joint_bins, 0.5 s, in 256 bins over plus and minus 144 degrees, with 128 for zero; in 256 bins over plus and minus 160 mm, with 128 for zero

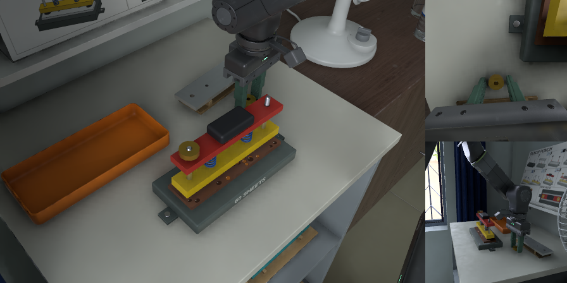R joints 6 43 89 0 48 3, 540 -116 15, 0 0 -100, 16 99 0, 40. Torso joints 427. Camera 273 478 576, 34 -59 -73, -85 -53 3

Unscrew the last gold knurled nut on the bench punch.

128 125 127 128 132 129 102 128
